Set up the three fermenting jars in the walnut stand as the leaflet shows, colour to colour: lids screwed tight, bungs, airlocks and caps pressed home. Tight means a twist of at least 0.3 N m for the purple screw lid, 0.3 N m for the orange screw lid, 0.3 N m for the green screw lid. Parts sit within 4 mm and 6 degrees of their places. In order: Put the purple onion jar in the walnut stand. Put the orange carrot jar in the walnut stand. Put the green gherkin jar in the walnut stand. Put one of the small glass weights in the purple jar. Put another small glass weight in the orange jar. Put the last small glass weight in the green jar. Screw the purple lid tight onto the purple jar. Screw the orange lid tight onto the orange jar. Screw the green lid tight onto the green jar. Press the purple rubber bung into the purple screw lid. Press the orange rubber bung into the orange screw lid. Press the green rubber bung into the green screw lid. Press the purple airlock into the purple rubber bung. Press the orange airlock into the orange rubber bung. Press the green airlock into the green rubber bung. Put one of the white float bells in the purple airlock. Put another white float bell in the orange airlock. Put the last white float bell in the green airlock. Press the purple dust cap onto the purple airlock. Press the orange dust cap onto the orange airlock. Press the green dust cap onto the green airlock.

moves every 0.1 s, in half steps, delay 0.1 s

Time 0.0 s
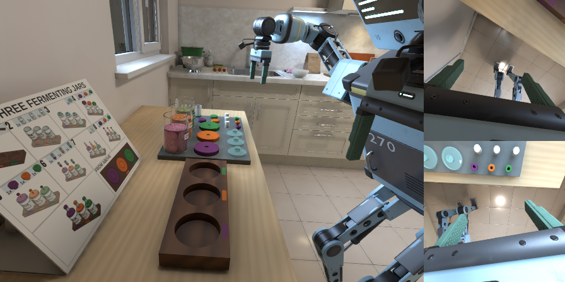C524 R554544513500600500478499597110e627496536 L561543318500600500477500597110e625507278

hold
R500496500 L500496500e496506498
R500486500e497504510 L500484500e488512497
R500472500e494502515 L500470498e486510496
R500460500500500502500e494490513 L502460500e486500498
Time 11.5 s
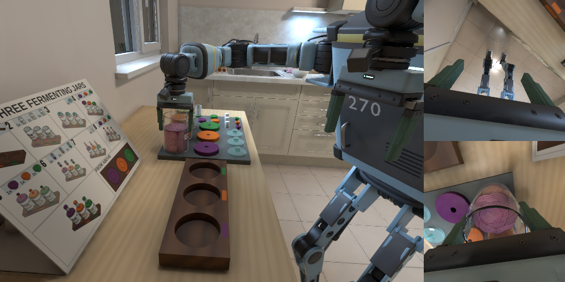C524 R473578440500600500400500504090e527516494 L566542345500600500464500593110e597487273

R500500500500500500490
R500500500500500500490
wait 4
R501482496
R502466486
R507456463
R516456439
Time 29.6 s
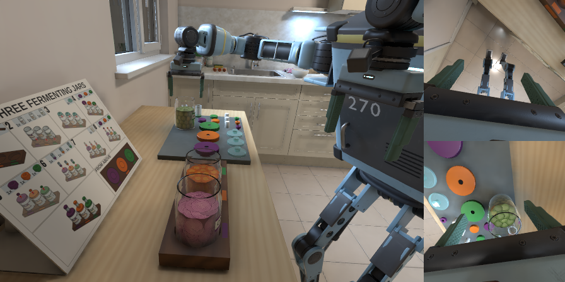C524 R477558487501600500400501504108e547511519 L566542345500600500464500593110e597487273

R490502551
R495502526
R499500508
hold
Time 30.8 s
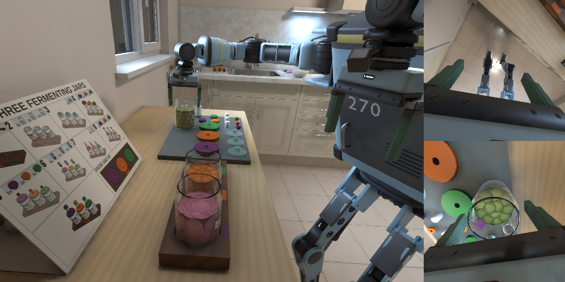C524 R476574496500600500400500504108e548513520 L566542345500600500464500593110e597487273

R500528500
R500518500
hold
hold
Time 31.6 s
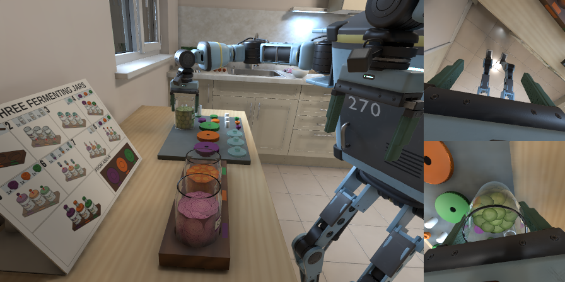C524 R476578497500600500400500504090e548514519 L566542345500600500464500593110e597487273

R500500500500500500490
R500500500500500500490
R500500500500500500490
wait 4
R503484494
R504468482
R510458455
R517458428
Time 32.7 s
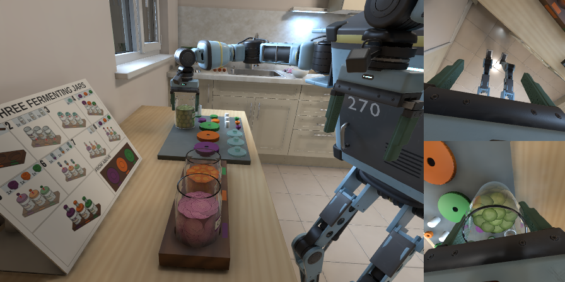C524 R476574494501600500400501505090e548513519 L566542345500600500464500593110e597487273

R522468406
R525478396
R525486394
R525486394e469494472
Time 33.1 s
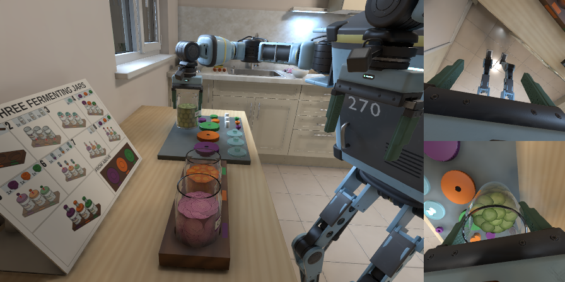C524 R481569473500600500400500505090e543513515 L566542345500600500464500593110e597487273

R528490393e464492465
R528490393e461496459
R528494393e458500452
R526494392e456500446
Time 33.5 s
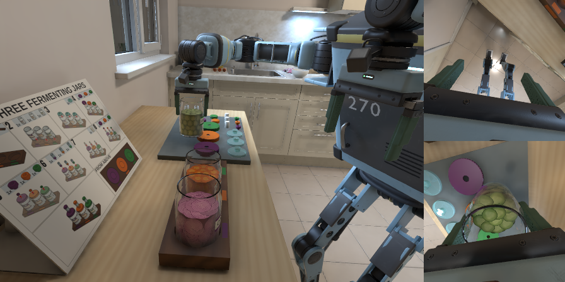C524 R487568449500600500400500505090e535512506 L566542345500600500464500593110e597487273

R525496394e457502442
R525494394e458500436
R527498395e459502428
R526498392e461500425
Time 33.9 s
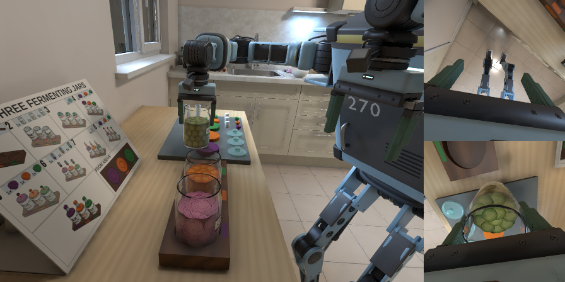C524 R492568425501600500400500505090e525513492 L566542345500600500464500593110e597487273

R525500396e466502421
R524500402e470502420
R520498422e480500437
R515502443e486502452
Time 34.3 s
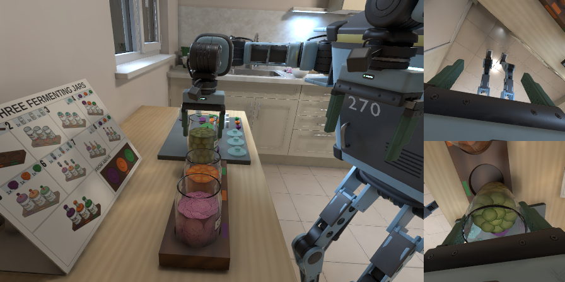C524 R498569401501600500400501504090e519514475 L566542345500600500464500593110e597487273

R508498471e493500475
Re499498494
hold
hold
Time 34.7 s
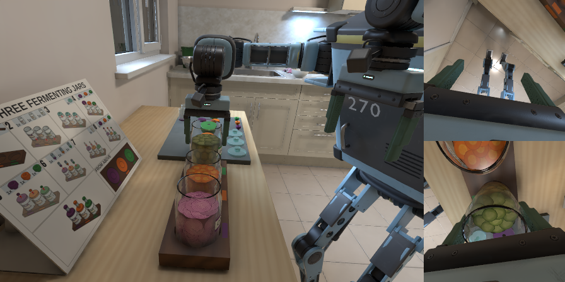C524 R499569398500600500400500504090e518514472 L566542345500600500464500593110e597487273

hold
hold
R502506502
R503516506
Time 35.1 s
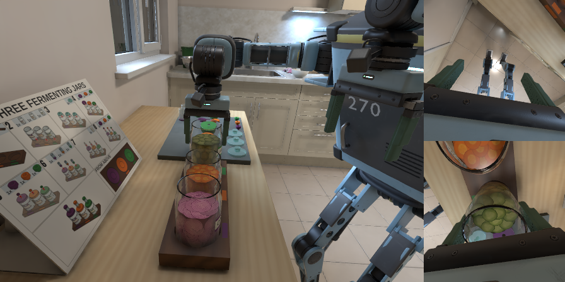C524 R499570398500600500400500504090e518514472 L566542345500600500464500593110e597487273

R503520504
R500516502
R500516500
R500518500
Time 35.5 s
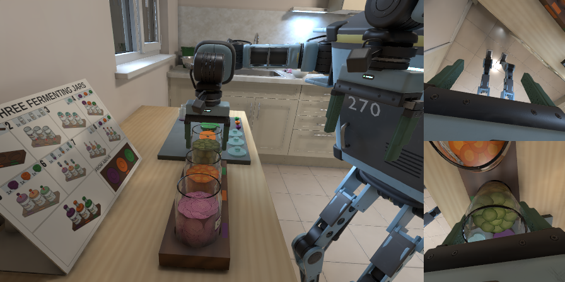C524 R499575399500600500400500504090e518517473 L566542345500600500464500593110e597487273

R502522500
R502520500
R500510500
R500504498
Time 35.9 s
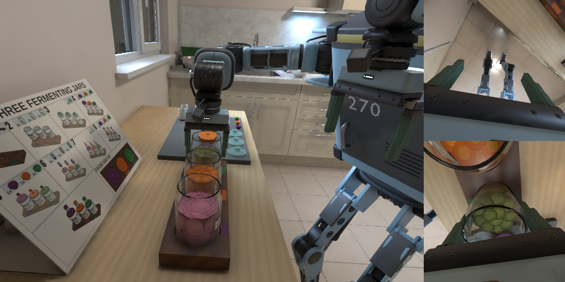C524 R499579399500600500400500504090e518519473 L566542345500600500464500593110e597487273

hold
hold
R500508500500500500518
hold
hold
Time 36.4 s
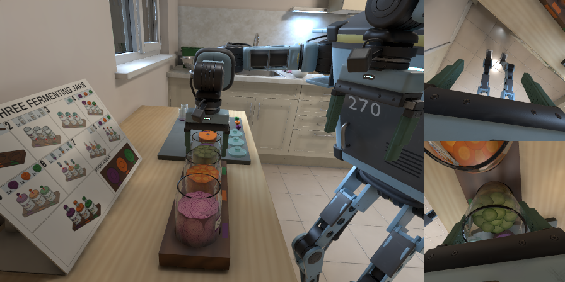C524 R499579399500600500400500505097e518519472 L567542345500600500464500593110e597487273

hold
hold
hold
hold
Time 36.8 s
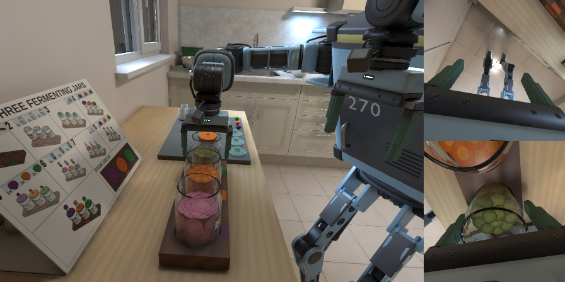C524 R499580399500600500400500504108e518519472 L566542345500600500464500593110e597487273

R500480500
R500456500
R500440500e498468502
R500436500e498464500
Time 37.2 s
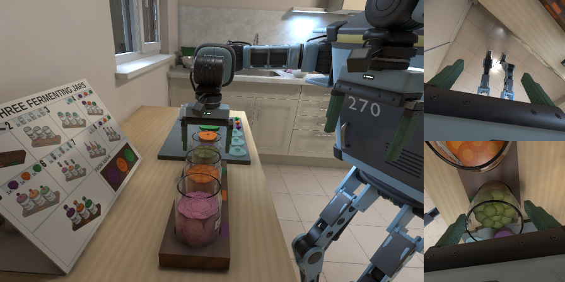C524 R499572399500600500400500504108e518515473 L566542345500600500464500593110e597487273

R502442502
R505450509500500500460
R519466525500500500460
R531476540500500500460
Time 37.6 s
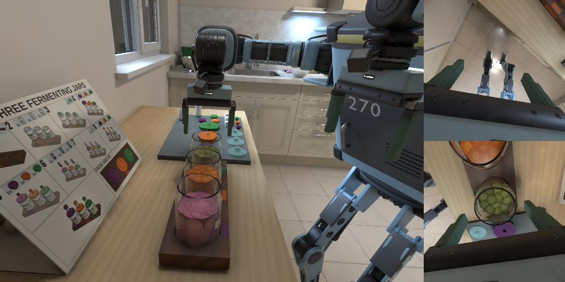C524 R501561401500600500400500504108e519510476 L566542345500600500464500593110e597487273

R545494560
R553510571500500500460
R555528574500500500460
R553540571500500500466e539510575
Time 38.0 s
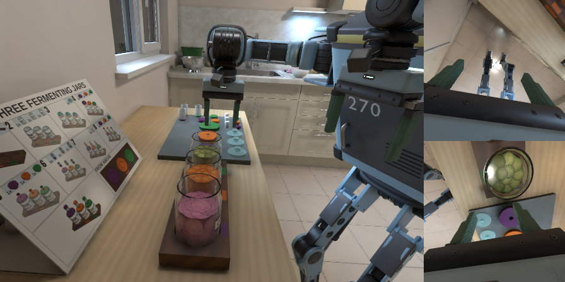C524 R512563415499600500400499504055e525512491 L566542345500600500464500593110e597487273

R552550567
R549558561500500498500
R544564554
R536562549
